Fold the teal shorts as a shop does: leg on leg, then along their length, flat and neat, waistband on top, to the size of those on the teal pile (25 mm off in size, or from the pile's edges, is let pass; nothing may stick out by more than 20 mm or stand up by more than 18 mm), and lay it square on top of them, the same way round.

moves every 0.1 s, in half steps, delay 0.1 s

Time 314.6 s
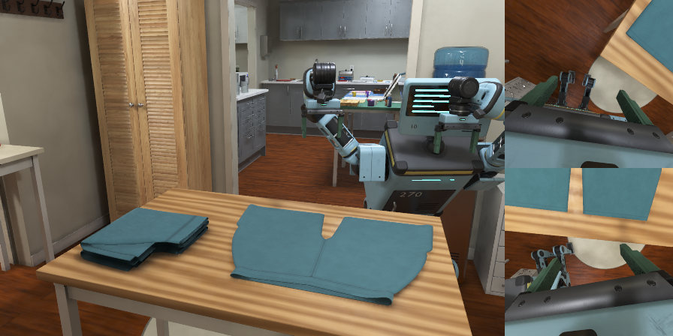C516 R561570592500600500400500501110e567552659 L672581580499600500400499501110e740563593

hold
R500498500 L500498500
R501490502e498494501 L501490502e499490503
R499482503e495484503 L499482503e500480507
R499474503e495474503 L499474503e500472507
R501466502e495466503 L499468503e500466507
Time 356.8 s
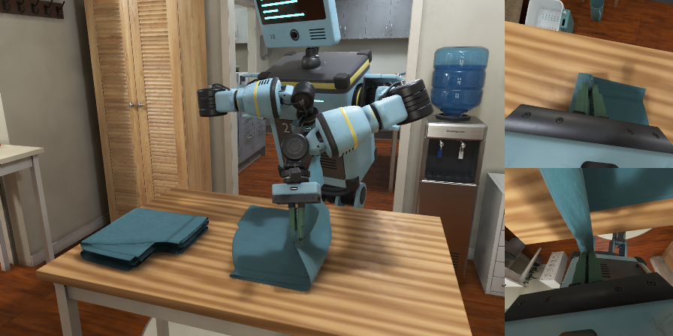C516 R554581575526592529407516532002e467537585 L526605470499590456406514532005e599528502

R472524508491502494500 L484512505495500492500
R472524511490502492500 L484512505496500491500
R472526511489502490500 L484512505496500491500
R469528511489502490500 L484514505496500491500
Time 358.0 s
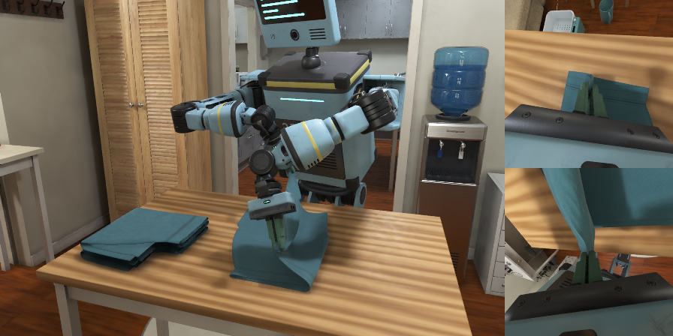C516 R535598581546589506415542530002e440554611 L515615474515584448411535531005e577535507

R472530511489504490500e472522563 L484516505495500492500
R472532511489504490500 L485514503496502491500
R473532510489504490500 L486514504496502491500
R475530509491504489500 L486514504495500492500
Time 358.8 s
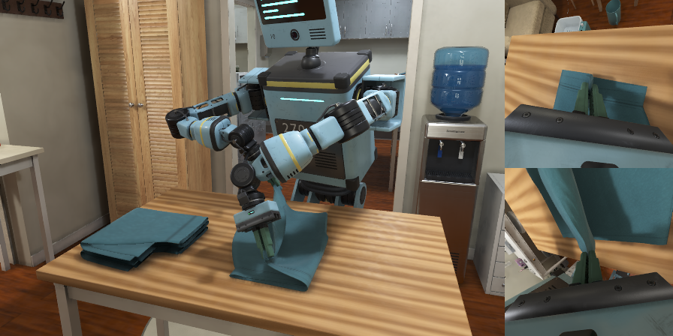C516 R523612586558580489424559527002e430563639 L508622476526579444417548529005e563543515

R478528510493504493500 L488514503496502493500
R479526509494502494500 L488512503496500493500
R483524506494502494500 L489512502497500495500
R483522506496504493500 L491510501497500495500
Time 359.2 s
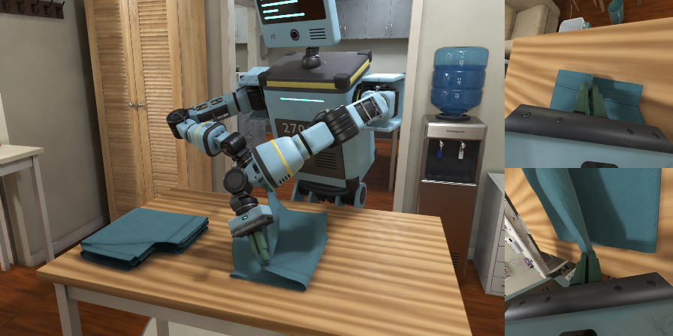C516 R518618587562576483428565525002e429565650 L506625477530576442420553528005e558547520

R485520507497504495500 L492510503497502495500
R492510505
R498502501499500498500
L501500497500500500500
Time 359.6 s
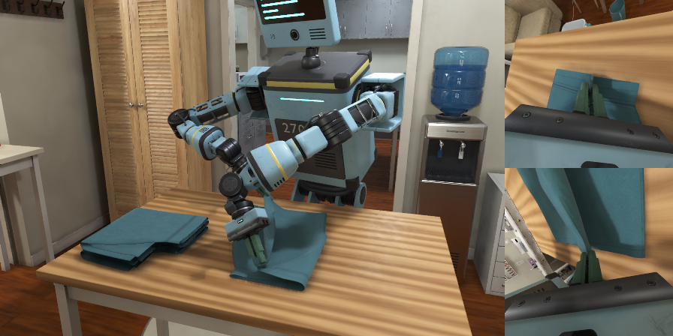C516 R515622588565574480431568525002e429566656 L504627478531574441421555528005e555550523

hold
R498500501
hold
hold
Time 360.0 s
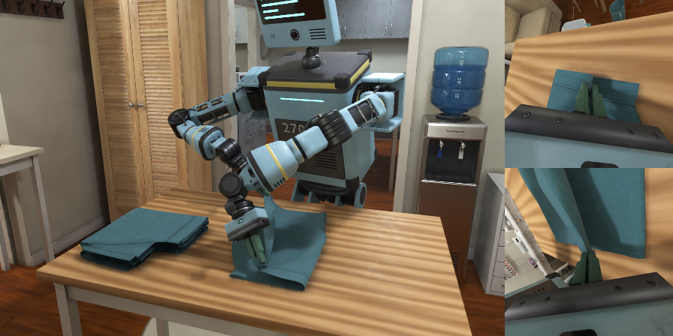C516 R515622588565573479431568524002e429566656 L504627478531574441421555528005e555550523

hold
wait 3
R498506501499500498500 L496504500
R495514503498500497500 L492506503499500498500
R491522504498500497500 L490508507
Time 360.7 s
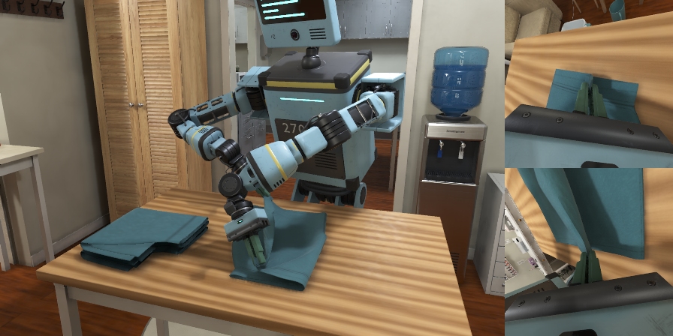C516 R515623588565573479431569524002e429566657 L504627478531574441421555527005e554551523

R489524505497500495500 L488510508499500498500
R491524504497500495500 L488510508
R491524504497502495500 L488510508498500497500
R491522504498502497500 L490508507
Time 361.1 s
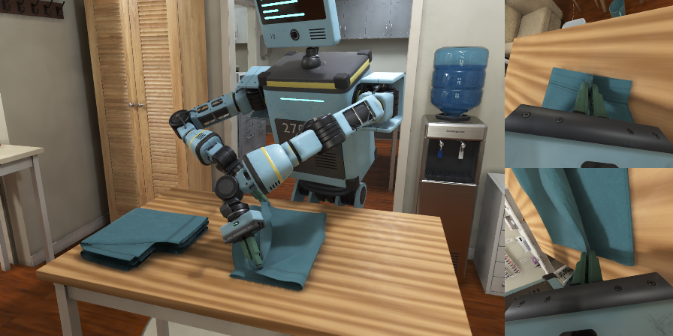C516 R513628589568570477434572523002e429568660 L501629479533574441422556527005e551554527

R491518504498502497500e499498506 L492508505
R495510503499500498500e498496501
hold
hold
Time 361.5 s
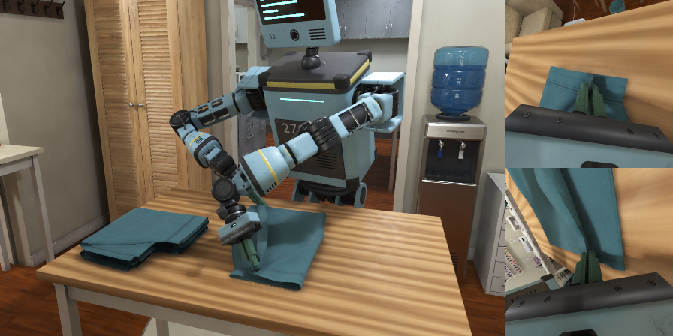C516 R511631590569568476435573522002e430568662 L500631480533573440422557527005e549556530

hold
hold
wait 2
R503496498500500500522 L502498499502500499519
R505494497 L503498498
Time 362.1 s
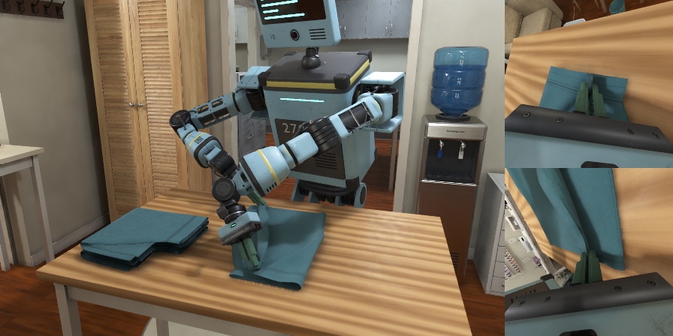C516 R511631590569568476435573522002e430568662 L500631480533573440422557527005e549556530

R505494497 L506496498
R506494498 L506496498
hold
R500498500 L500498500
